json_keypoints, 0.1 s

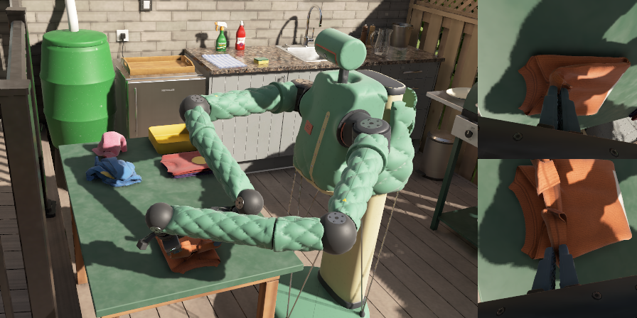R 673 263 877, 34 -37 -87, 0 -92 40, 7. L 818 259 877, -34 -37 -87, 0 -92 39, 3. Base. Camera 1232 1521 1856, -40 -81 -44, -91 41 7
{"right": {"points": [633.0, 307.9, 980.9, 673.3, 275.7, 871.8, 673.3, 250.6, 882.5]}, "left": {"points": [858.7, 303.5, 981.4, 817.9, 248.9, 882.0, 817.9, 270.0, 873.0]}, "base": [0.0, 0.0, 0.000]}

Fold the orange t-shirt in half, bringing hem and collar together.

{"right": {"points": [633.1, 318.7, 951.4, 673.5, 285.1, 842.6, 673.5, 259.7, 854.0]}, "left": {"points": [859.1, 315.8, 950.9, 818.1, 259.4, 852.7, 818.1, 278.3, 844.0]}, "base": [0.0, -0.1, -0.001]}
